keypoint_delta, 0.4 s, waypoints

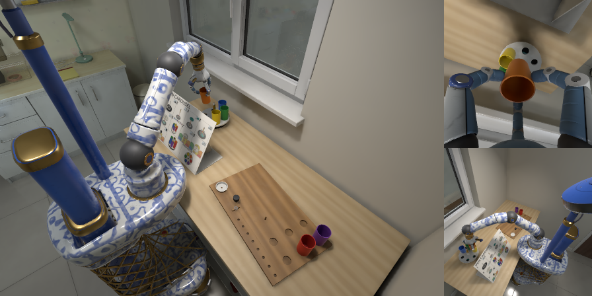R -96 683 1133, 13 99 6, -50 1 87, 49, tips 0 -33 138, 28 15 135, -28 16 135. Base. Camera 1675, 0 70 71, 100 0 0

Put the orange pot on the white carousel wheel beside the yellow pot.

R484593510495499516509498490t500506498i492496498m507495497 B500500500
